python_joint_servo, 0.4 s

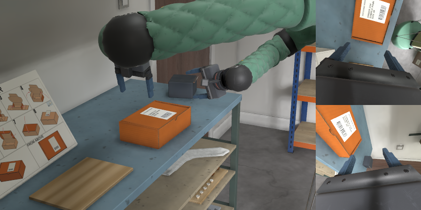R joints 56 16 -98 118 -19 -107 0, 625 126 190, 95 -7 -31, 31 7 95, 80. L joints 76 66 -90 112 85 -68 -33, 703 337 206, 7 -23 -97, -98 -20 -3, 101. Torso joints 859. Base. Camera -385 1430 724, 63 -69 -35, -75 -67 -2
right.servo_j([0.981, 0.278, -1.702, 2.058, -0.325, -1.874, -0.008])
right.gripper.move(0.080)
left.servo_j([1.318, 1.145, -1.564, 1.962, 1.487, -1.180, -0.571])
left.gripper.move(0.101)
torso.move(0.859)
base.move(0.000, 0.000, 0.000)

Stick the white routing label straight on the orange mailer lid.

finish()
